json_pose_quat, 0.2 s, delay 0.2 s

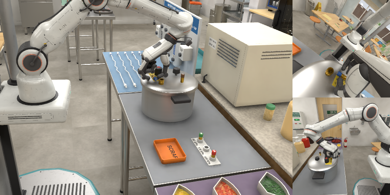R 583 55 174, 1 0 -100, -99 -15 -1, 17, tips 25 41 154, 24 96 156, 9 62 104, -14 57 93, -31 56 83. Base. Camera 333 -1186 735, 15 87 -46, 99 -15 5
{"arm": {"position": [0.583, 0.055, 0.174], "rotation": [0.006, -0.759, 0.651, -0.004], "gripper": 0.017, "thumb": [0.025, 0.041, 0.154], "index": [0.024, 0.096, 0.156], "middle": [0.009, 0.062, 0.104], "ring": [-0.014, 0.057, 0.093], "little": [-0.031, 0.056, 0.083]}, "base": [0.000, 0.000, 0.000]}

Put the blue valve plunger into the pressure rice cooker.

{"arm": {"position": [0.584, 0.056, 0.175], "rotation": [0.051, -0.757, 0.650, 0.045], "gripper": 0.016, "thumb": [0.025, 0.041, 0.155], "index": [0.024, 0.093, 0.157], "middle": [0.009, 0.062, 0.105], "little": [-0.030, 0.055, 0.085]}}
